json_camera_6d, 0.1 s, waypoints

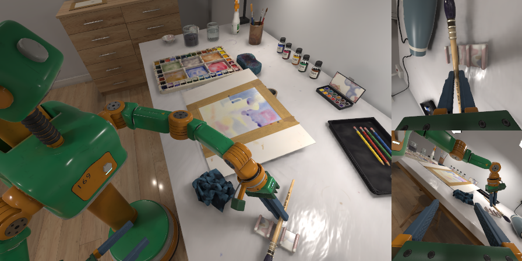R -159 273 525, 65 -56 52, 68 12 -73, 80. L 233 233 545, 59 75 30, -61 17 77, 10. Camera 624, -10 -67 -74
{"right": {"position": [-0.159, 0.273, 0.525], "rotation": [-0.341, -0.823, -0.454, 0.676, 0.120, -0.727], "gripper": 0.080}, "left": {"position": [0.233, 0.233, 0.545], "rotation": [-0.529, 0.643, -0.554, -0.610, 0.166, 0.775], "gripper": 0.010}}

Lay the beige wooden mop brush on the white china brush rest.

{"right": {"position": [-0.158, 0.273, 0.525], "rotation": [-0.342, -0.823, -0.453, 0.676, 0.120, -0.727], "gripper": 0.080}, "left": {"position": [0.234, 0.233, 0.546], "rotation": [-0.529, 0.643, -0.555, -0.611, 0.166, 0.774], "gripper": 0.000}}
